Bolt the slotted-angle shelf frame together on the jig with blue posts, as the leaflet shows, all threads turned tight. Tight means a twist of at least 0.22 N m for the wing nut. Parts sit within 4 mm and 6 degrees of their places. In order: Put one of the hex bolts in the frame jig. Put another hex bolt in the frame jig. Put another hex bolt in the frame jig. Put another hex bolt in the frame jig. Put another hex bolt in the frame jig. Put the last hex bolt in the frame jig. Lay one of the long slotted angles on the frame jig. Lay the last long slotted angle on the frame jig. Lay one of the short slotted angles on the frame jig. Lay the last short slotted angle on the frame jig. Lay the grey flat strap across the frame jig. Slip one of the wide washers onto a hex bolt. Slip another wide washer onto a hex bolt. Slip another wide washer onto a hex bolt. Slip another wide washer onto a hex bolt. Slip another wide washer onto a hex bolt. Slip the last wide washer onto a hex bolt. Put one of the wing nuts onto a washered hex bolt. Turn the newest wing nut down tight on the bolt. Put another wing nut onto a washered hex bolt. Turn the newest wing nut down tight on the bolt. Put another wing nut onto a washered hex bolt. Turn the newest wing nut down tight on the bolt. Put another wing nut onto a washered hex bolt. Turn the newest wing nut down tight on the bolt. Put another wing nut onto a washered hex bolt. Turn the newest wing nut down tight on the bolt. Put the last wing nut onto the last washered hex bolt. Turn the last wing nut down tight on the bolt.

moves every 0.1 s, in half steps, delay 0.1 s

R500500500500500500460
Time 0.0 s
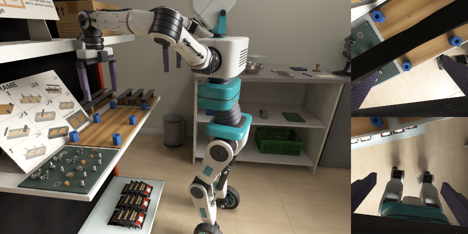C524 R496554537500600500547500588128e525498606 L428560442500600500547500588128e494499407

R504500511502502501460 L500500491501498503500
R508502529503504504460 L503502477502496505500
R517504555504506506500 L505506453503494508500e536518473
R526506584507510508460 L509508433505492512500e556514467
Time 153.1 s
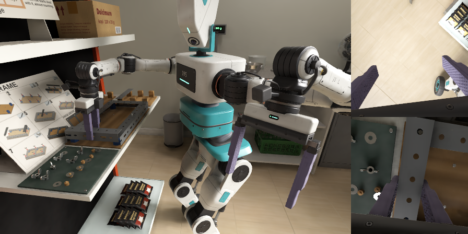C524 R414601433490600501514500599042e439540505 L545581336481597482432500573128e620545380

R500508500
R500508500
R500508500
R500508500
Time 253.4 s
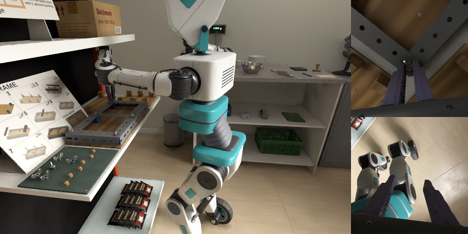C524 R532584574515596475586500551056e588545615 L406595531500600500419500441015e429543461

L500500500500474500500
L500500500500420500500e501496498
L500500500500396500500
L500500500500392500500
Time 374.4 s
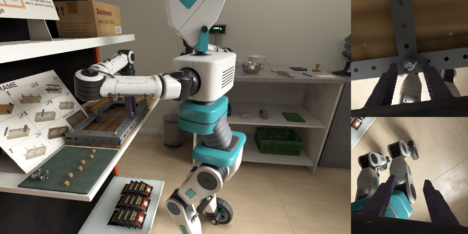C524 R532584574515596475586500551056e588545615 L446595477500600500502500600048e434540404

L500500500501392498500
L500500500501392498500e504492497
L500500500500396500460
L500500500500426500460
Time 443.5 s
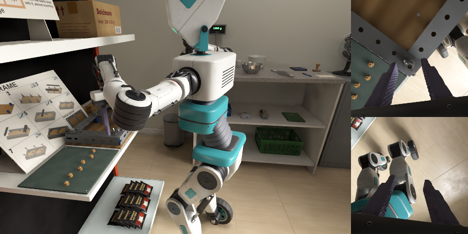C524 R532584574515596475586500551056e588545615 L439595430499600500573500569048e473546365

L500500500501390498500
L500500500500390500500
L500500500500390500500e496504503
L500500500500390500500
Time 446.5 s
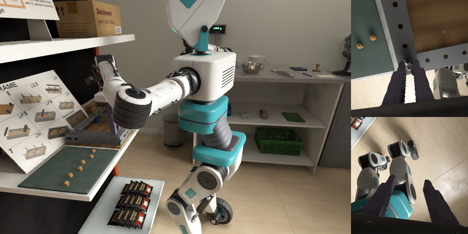C524 R532584574515596475586500551056e588545615 L439595430500600500530500595015e474545365

L500502500500608500500
L501502498500608500500
L501500498500608500500
L501500498499608502500
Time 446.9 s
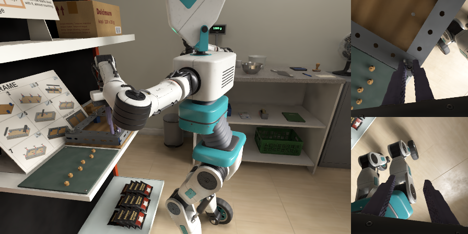C524 R532584575515596475586500550056e588545615 L439595430500600500590500544015e473546365

L500500500499608502500
L500500500500610500500
L500500500500610500500
L501500498500608500500e497506501
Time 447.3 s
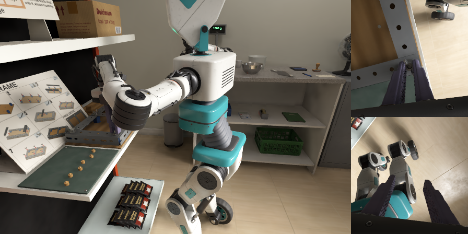C524 R532584574515596475586500551056e588545615 L439595430500600500593500464015e473546365

L501500498500608500500
L498502499500608500500
L498502499499608502500
L498502499499608502500
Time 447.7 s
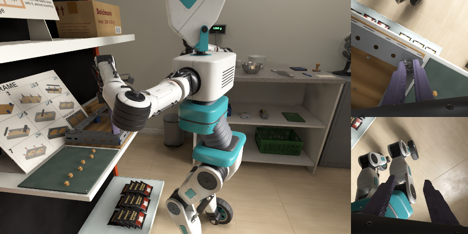C524 R532584575515596475586500551056e588545615 L439595430500600500538500408015e473546365

L500500500500608500500
L498500499500608500500e498506499
L498500499500610500500
L500500500500604500533
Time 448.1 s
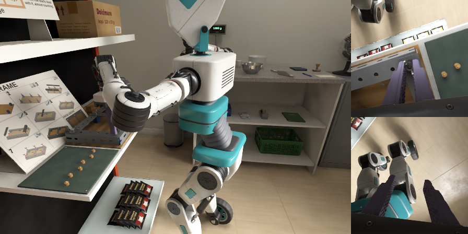C524 R532584574515596475586500551056e588546615 L439595430500600500459500409015e473547365

L500500500502574501500
L500500500502534501500
L500500500500472500500
L500500500498420499500
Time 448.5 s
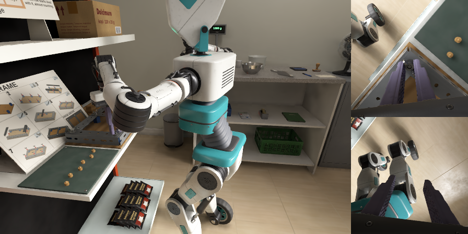C524 R532584574515596475586500551056e588546615 L439595430500600500426500433029e473547365

L500502500500396500500
L500500500500392500500e498504499
L500500500500392500500
L498500499500392500500
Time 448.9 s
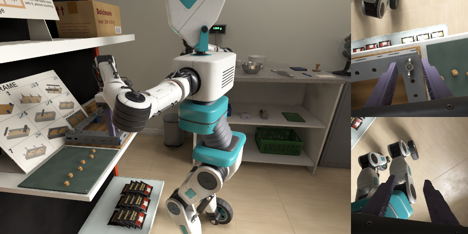C524 R532584574515596475586500551056e588546615 L439595430500600500493500400048e473547365

L500500500500392500500
L500500500500392500500
L500500500500392500500
L500500500500392500500
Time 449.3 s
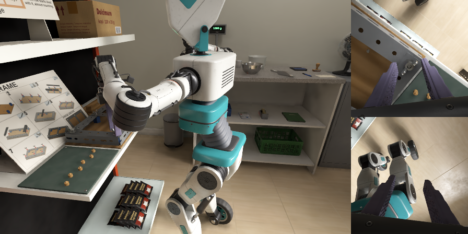C524 R532584574515596475586500551056e588545615 L439596430500600500568500426048e473546365

L500500500500392500500e498504499
L500500500501392498500
L500500500501392498500
L500500500498392499500
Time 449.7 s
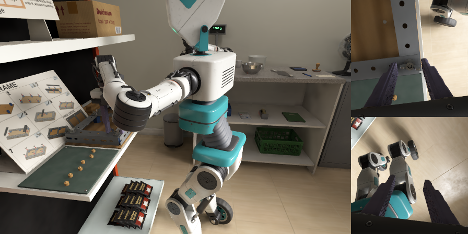C524 R532584574515596475586500551056e588545615 L439595430500600500600500498048e474546365

L500500500498392499500
L500500500500392500500
L500500500500392500500
L502500501500392500500e501500498
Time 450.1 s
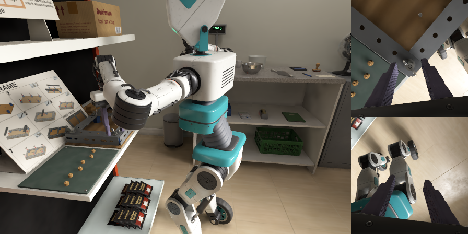C524 R532584574515596475586500551056e588545615 L439595430500600500570500572048e473545365

L500500500500392500500
L500500500500392500500
L500500500501392498500
L500500500501392498500e501502498
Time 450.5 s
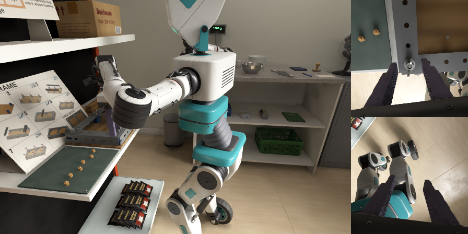C524 R532584574515596475586500551056e588545615 L439595430500600500496500600048e473545365

L500500500500390500500
L500500500500392500500
L500500500500392500500
L500500500500392500500
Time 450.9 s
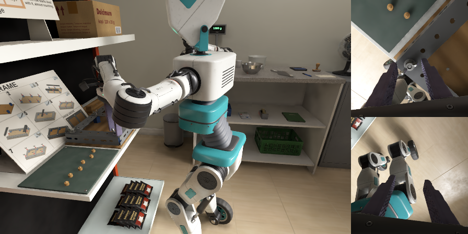C524 R532584574515596475586500551056e588545615 L439595430500600500424500566048e474544365

L500500500500392500500e500502500
L500500500500398500460
L500500500500426500460
L500500500500458500460
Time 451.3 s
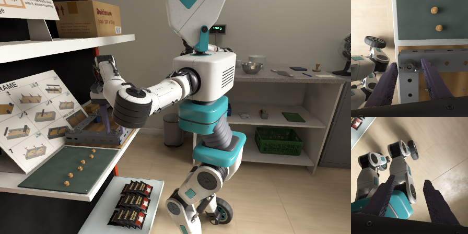C524 R532584574515596475586500551056e588546615 L439595430500600500400500495048e474544365

L500500500500482500500
hold
L499500502500500500473
hold
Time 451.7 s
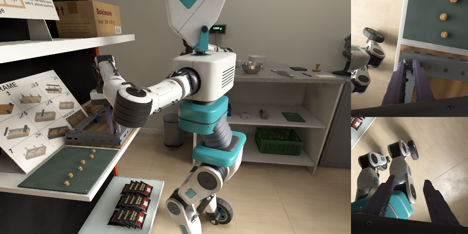C524 R532584574515596475586500551056e588545615 L439595430500600500402500482015e474544365

hold
hold
L500500500502544501500
L500500500502590501500
L500500500500608500500
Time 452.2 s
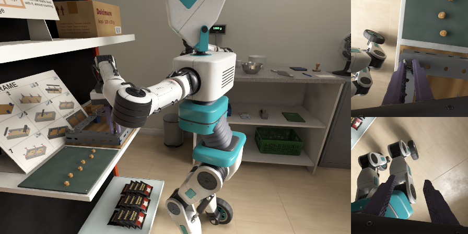C524 R532584574515596475586500551056e588545615 L439595430500600500400500495015e474544365

L500500500500608500500
L500500500500608500500e498506499
L500500500500608500500
L500500500500608500500
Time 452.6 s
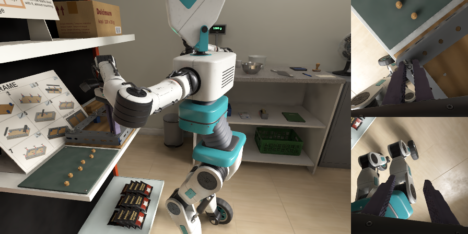C524 R532584574515596475586500551056e588545615 L439595430500600500427500569015e474544365

L500500500500608500500
L500500500500608500500
L500500500500610500500e496510500
L500500500500610500500
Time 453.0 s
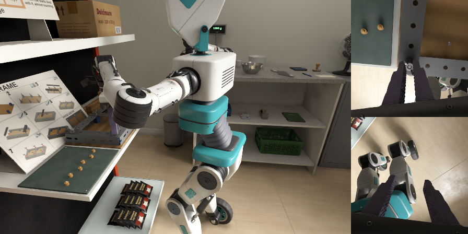C524 R532584574515596475586500551056e588545615 L439595430500600500500500600015e474544365

L500500500500608500500
L501500498499608502500
L501500498499608502500
L501500498500608500500
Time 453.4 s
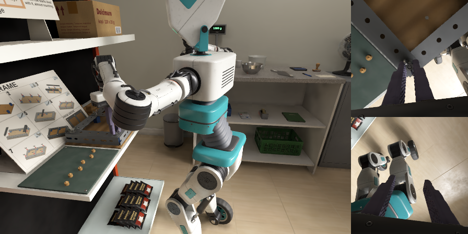C524 R532584575515596475586500550056e588545615 L439596430500600500573500568015e473546365

L501500498500608500500
L501500498499608502500
L501500498497608501500
L501500498498608499500e493508501
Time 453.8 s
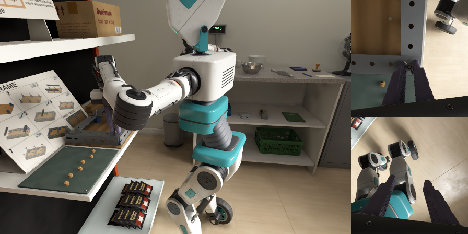C524 R532584575515596475586500551056e588545615 L439596430500600501600500494015e474545365

L499500497500610500500
L499500497500610500500
L498500499499608502500
L498500499499608502500
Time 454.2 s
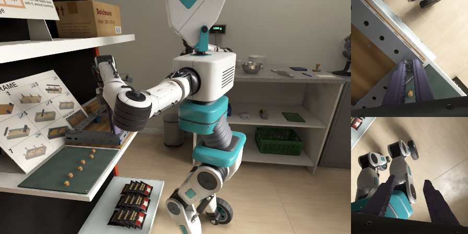C524 R532584575515596475586500551056e588546615 L439596430500600500564500423015e473546365

L498500499499608502500
L498500499500608500500
L498500499500608500500e496508498
L498500499499608502500
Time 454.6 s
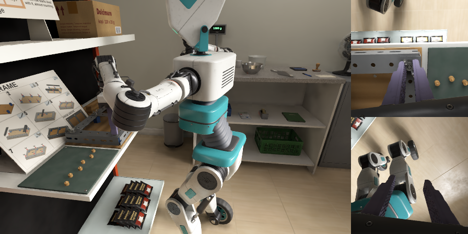C524 R532584574515596475586500551056e588546615 L439596430500600500488500401015e473546365

L498500499501604503533
L498500499500574500500
L498500499500534500500
L500500500500474500500
